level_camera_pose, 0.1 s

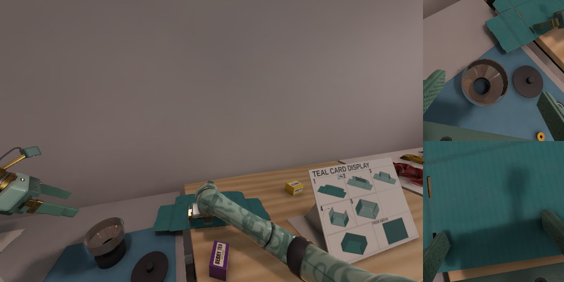R -23 496 461, -7 88 48, 99 0 14, 110. L -397 285 314, 46 76 47, 78 -9 -62, 110. Base. Head -32 19. Camera 514, 0 32 95, 100 0 0
R494624365493588548599500514110 L401571328546576547578491438110 B500500500 E500500

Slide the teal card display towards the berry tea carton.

R490625359496588547600500508110 L401571329
